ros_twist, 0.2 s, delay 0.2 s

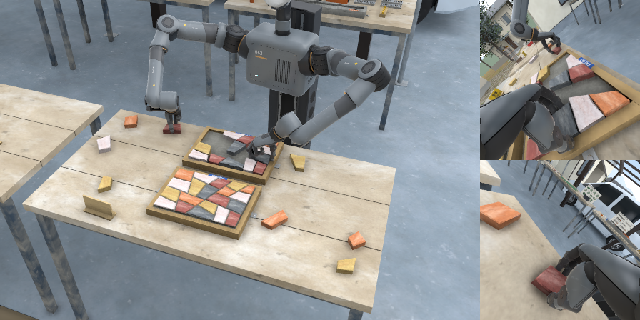R 408 -351 -3, 0 1 -100, -86 -51 -1, 43, tips 17 16 124, 26 76 125, 6 75 124, -13 40 62. L 423 117 16, -1 1 -100, -22 98 1, 56, tips 17 -10 124, 27 -83 125, 6 -83 125, -14 -43 57. Base. Camera 1748 786 1190, -67 -39 -63, -50 86 0

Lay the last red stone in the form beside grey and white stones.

right_twist: {linear: {x: 0.005, y: 0.086, z: 0.081}, angular: {x: 0.00, y: 0.00, z: -0.09}}
right_gripper: {position: 0.028}
right_thumb: {thumb_x: 0.000, thumb_y: 0.000, thumb_z: 0.000}
right_index: {index_x: 0.000, index_y: 0.000, index_z: 0.000}
right_middle: {middle_x: 0.000, middle_y: 0.000, middle_z: 0.000}
right_ring: {ring_x: 0.000, ring_y: 0.005, ring_z: -0.010}
left_twist: {linear: {x: 0.000, y: -0.001, z: 0.005}, angular: {x: 0.00, y: 0.00, z: 0.00}}
left_gripper: {position: 0.056}
left_thumb: {thumb_x: -0.005, thumb_y: 0.066, thumb_z: 0.005}
left_index: {index_x: 0.000, index_y: -0.035, index_z: 0.000}
left_middle: {middle_x: 0.000, middle_y: -0.035, middle_z: 0.005}
left_ring: {ring_x: 0.000, ring_y: 0.000, ring_z: 0.000}
cmd_vel: {linear: {x: 0.000, y: 0.000}, angular: {z: 0.00}}
